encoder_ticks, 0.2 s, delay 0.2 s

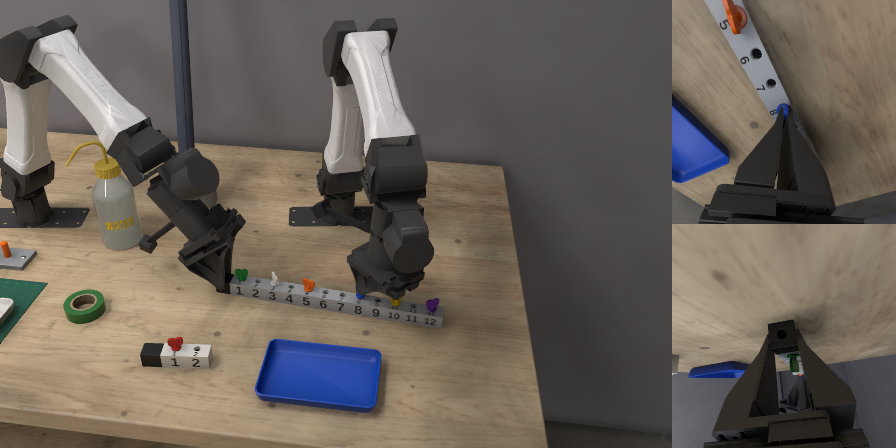R joints 58 21 109 13 80 -14, 279 94 20, 15 59 -79, -97 25 0, 25. L joints -11 14 107 62 88 29, 334 327 46, -4 -5 -100, -64 77 -1, 2. Camera 1117 256 710, -82 3 -57, 3 100 1
2712,2283,3292,2201,2954,1890,25,1919,2205,3266,2752,3046,2373,2

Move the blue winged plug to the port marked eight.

2712,2283,3292,2201,2954,1890,14,1919,2205,3267,2752,3046,2373,32
